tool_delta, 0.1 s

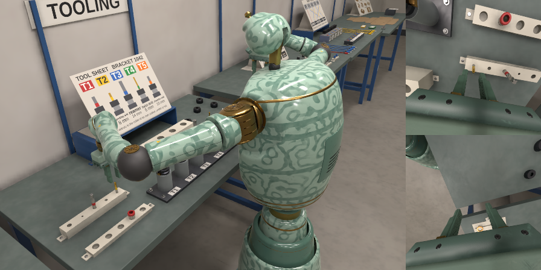R 266 533 1588, -1 100 0, -78 -1 63, 54. L -342 679 950, 0 100 1, -62 0 -79, 26. Base. Camera 1602, -2 48 88, 100 4 0

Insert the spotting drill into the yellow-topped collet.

R500500500 L498500523
